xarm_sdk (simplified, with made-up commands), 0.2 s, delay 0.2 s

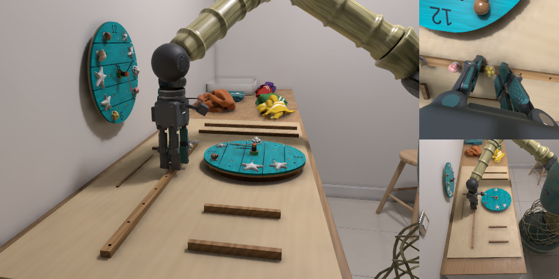R 814 -67 43, 0 0 -100, 39 92 0, 36. Base. Camera 775 709 317, -6 -96 -28, -100 6 -1
arm.set_servo_cartesian([813.9, -67.3, 42.9, -179.8, -0.1, 157.1])
arm.set_gripper_position(275)
base.move(0.0, 0.0, 0.0)

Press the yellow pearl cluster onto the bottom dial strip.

arm.set_servo_cartesian([814.1, -67.3, 43.7, -179.8, -0.1, 157.0])
arm.set_gripper_position(64)
